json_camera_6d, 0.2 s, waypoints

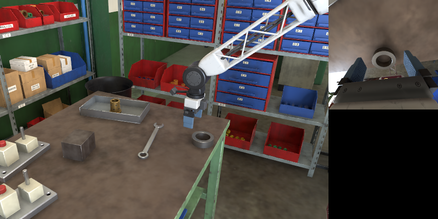R 115 39 1149, -5 90 44, 42 -39 82, 94. Camera 1506, 3 -90 -44
{"arm": {"position": [0.115, 0.039, 1.149], "rotation": [-0.906, -0.224, 0.359, 0.421, -0.385, 0.821], "gripper": 0.094}}

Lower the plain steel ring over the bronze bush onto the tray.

{"arm": {"position": [0.147, 0.061, 1.136], "rotation": [-0.907, -0.208, 0.367, 0.421, -0.387, 0.820], "gripper": 0.094}}
